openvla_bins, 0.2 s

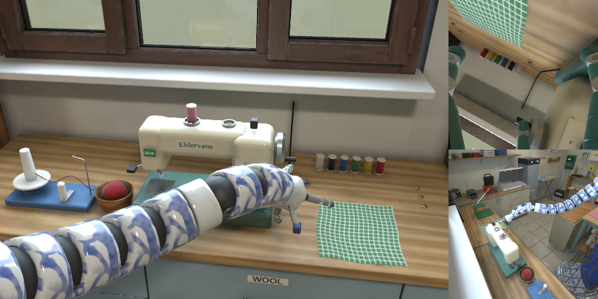R 196 124 1152, 41 20 89, -88 -17 45, 142, tips 0 -82 146, 71 41 147, -71 41 147. Camera 796, -1 -88 -48

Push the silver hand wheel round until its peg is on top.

129 128 137 128 128 128 255 128 128 128 128 128 128 128 128 128
